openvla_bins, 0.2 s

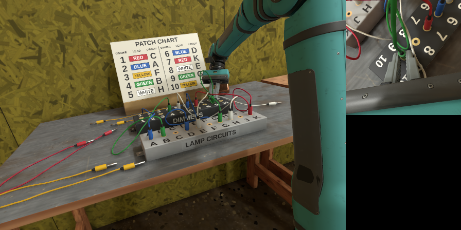R 176 -81 819, -17 94 -28, -91 -5 41, 12. Camera 312, -11 -92 -36

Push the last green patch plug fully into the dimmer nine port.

128 127 128 129 127 129 62
